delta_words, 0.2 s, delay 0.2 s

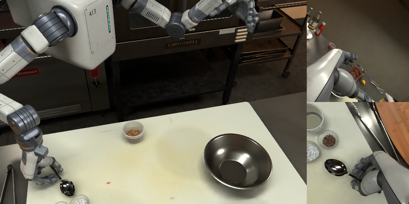R -285 748 479, 47 84 27, -63 54 -56, 15, tips 15 32 124, 23 62 126, 6 61 125, -10 40 66, -22 39 60. L 231 393 784, -58 13 -81, -80 11 59, 96, tips 15 12 123, 21 -106 124, 4 -106 125, -13 -107 122, -28 -104 102. Camera 785, 1 69 73, 100 -1 0

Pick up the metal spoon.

R down 3 away 1 tipaway 0 close 1t500501500i501500499m500500500l501500499 L right 0
